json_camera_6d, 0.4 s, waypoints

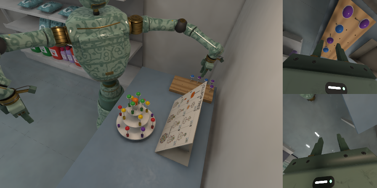R -508 102 693, 1 66 75, 69 54 -48, 45. L 455 -154 1162, -16 65 74, -15 72 -67, 41. Base. Camera 892, 1 -67 -74
{"right": {"position": [-0.508, 0.102, 0.693], "rotation": [0.720, -0.523, 0.457, 0.694, 0.536, -0.481], "gripper": 0.045}, "left": {"position": [0.455, -0.154, 1.162], "rotation": [0.975, 0.220, 0.012, -0.155, 0.724, -0.672], "gripper": 0.041}, "base": [0.000, 0.000, 0.000]}

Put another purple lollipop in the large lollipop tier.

{"right": {"position": [-0.508, 0.102, 0.693], "rotation": [0.720, -0.523, 0.457, 0.694, 0.535, -0.481], "gripper": 0.045}, "left": {"position": [0.448, -0.125, 1.192], "rotation": [0.977, 0.211, 0.013, -0.147, 0.721, -0.677], "gripper": 0.041}, "base": [0.000, 0.000, 0.000]}
